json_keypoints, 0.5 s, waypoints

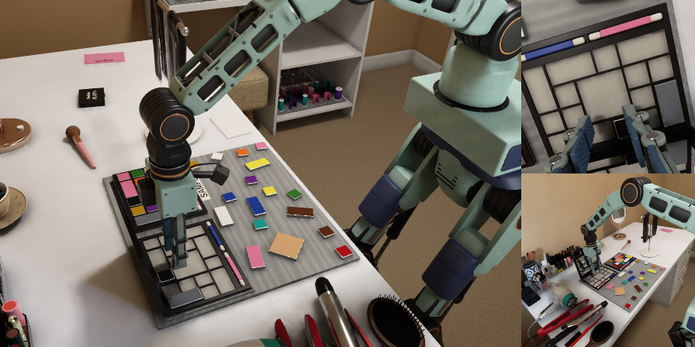R 668 6 62, 1 -1 -100, 1 100 -1, 38. Base. Camera 832 635 732, -37 -70 -61, -90 43 5
{"arm": {"points": [667.4, 7.0, 182.4, 668.0, -22.6, 62.6, 668.6, 35.0, 62.2]}, "base": [0.0, 0.0, 0.000]}

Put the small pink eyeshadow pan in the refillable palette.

{"arm": {"points": [517.8, -132.4, 188.5, 517.0, -161.1, 68.6, 521.5, -104.6, 68.5]}, "base": [-0.2, 0.0, 0.000]}
